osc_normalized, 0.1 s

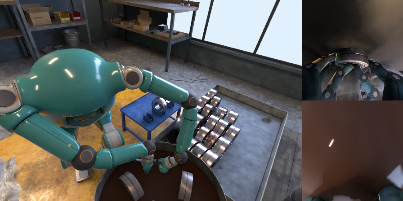R 359 228 224, 0 0 -100, -82 57 0, 3, tips 0 -10 144, 12 10 146, -12 11 146. L 361 238 209, -31 -63 -71, 90 -44 -1, 72, tips 0 43 145, 12 -45 146, -12 -46 147. Base. Camera 773 -31 1114, -68 42 -60, 50 87 5

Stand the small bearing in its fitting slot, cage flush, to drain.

[-0.001, -0.002, 0.000, 0.001, -0.004, 0.351, 0.24, 0.000, 0.000, 0.000, 0.000, 0.000, 0.000, 0.000, 0.000, 0.000, 0.000, 0.000, 0.000, 0.000, 0.000, 0.000, 0.09, 0.000, 0.000, 0.000, 0.000, 0.000, 0.000, 0.000, 0.000, 0.000, 0.000, 0.000, 0.000]
